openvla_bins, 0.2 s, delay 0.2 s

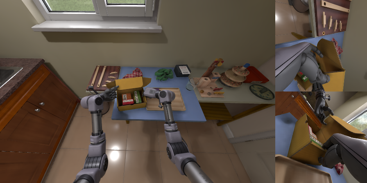R 58 41 785, -29 22 93, -89 -43 -17, 0, tips 11 39 122, 21 55 127, 5 45 63, -12 42 56, -28 40 51. L -156 -22 696, 80 -50 32, 22 -24 -95, 42, tips 15 -6 124, 24 -82 125, 5 -43 74, -11 -40 66, -27 -38 60. Base. Head -6 54. Camera 718, 0 -59 -81

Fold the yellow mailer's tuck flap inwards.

128 128 128 128 128 128 2 128 128 128 128 128 128 128 128 128 128 128 128 128 128 128 112 133 122 130 132 164 89 128 127 128 128 128 128 128 128 128 128 128 128 128 128 128 128 128 128 128 128
